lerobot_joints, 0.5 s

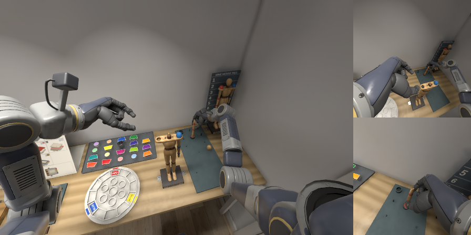R joints 15 41 3 56 32 -70 -15, 650 -246 922, -1 42 -91, 100 3 0, 14, tips 15 26 125, 15 67 125, 6 44 73, -10 40 66, -22 39 59. L joints 26 57 -28 123 58 -104 70, 427 52 1243, 0 -70 -71, -100 0 0, 23, tips 15 -20 124, 15 -74 126, 6 -43 74, -10 -40 66, -22 -39 59. Torso joints 662. Base. Camera 115 -18 1529, 71 -16 -69, -21 -98 0
{"right_j1.pos": 15.4, "right_j2.pos": 41.5, "right_j3.pos": 3.3, "right_j4.pos": 56.4, "right_j5.pos": 31.5, "right_j6.pos": -69.5, "right_j7.pos": -15.4, "right_grip.pos": 15, "right_thumb_x.pos": 15.4, "right_thumb_y.pos": 26.3, "right_thumb_z.pos": 124.7, "right_index_x.pos": 15.2, "right_index_y.pos": 67.5, "right_index_z.pos": 125.4, "right_middle_x.pos": 6.2, "right_middle_y.pos": 43.6, "right_middle_z.pos": 73.2, "right_ring_x.pos": -9.8, "right_ring_y.pos": 40.3, "right_ring_z.pos": 65.7, "right_little_x.pos": -21.6, "right_little_y.pos": 39.2, "right_little_z.pos": 59.4, "left_j1.pos": 25.9, "left_j2.pos": 56.7, "left_j3.pos": -27.7, "left_j4.pos": 123.3, "left_j5.pos": 58.1, "left_j6.pos": -103.7, "left_j7.pos": 69.9, "left_grip.pos": 24, "left_thumb_x.pos": 14.8, "left_thumb_y.pos": -20.1, "left_thumb_z.pos": 124.1, "left_index_x.pos": 15.2, "left_index_y.pos": -73.5, "left_index_z.pos": 125.6, "left_middle_x.pos": 5.9, "left_middle_y.pos": -43.2, "left_middle_z.pos": 74.1, "left_ring_x.pos": -9.6, "left_ring_y.pos": -40.3, "left_ring_z.pos": 66.2, "left_little_x.pos": -21.7, "left_little_y.pos": -38.9, "left_little_z.pos": 59.2, "t1.pos": 662.3, "forward.pos": 0.0, "left.pos": 0.0, "turn_left.pos": 0.0}

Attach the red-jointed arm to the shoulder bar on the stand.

{"right_j1.pos": 15.3, "right_j2.pos": 40.8, "right_j3.pos": 3.4, "right_j4.pos": 56.0, "right_j5.pos": 31.6, "right_j6.pos": -68.4, "right_j7.pos": -15.8, "right_grip.pos": 15, "right_thumb_x.pos": 15.4, "right_thumb_y.pos": 26.4, "right_thumb_z.pos": 124.7, "right_index_x.pos": 14.7, "right_index_y.pos": 67.6, "right_index_z.pos": 125.2, "right_middle_x.pos": 6.4, "right_middle_y.pos": 43.8, "right_middle_z.pos": 74.0, "right_ring_x.pos": -9.8, "right_ring_y.pos": 40.3, "right_ring_z.pos": 65.5, "right_little_x.pos": -21.4, "right_little_y.pos": 39.2, "right_little_z.pos": 58.8, "left_j1.pos": 25.9, "left_j2.pos": 56.7, "left_j3.pos": -27.7, "left_j4.pos": 123.3, "left_j5.pos": 58.1, "left_j6.pos": -103.6, "left_j7.pos": 69.8, "left_grip.pos": 24, "left_thumb_x.pos": 14.8, "left_thumb_y.pos": -19.5, "left_thumb_z.pos": 124.4, "left_index_x.pos": 15.1, "left_index_y.pos": -73.0, "left_index_z.pos": 125.6, "left_middle_x.pos": 5.8, "left_middle_y.pos": -43.4, "left_middle_z.pos": 74.4, "left_ring_x.pos": -9.6, "left_ring_y.pos": -40.3, "left_ring_z.pos": 66.3, "left_little_x.pos": -21.5, "left_little_y.pos": -38.9, "left_little_z.pos": 58.9, "t1.pos": 662.3, "forward.pos": 0.1, "left.pos": 0.1, "turn_left.pos": 0.0}
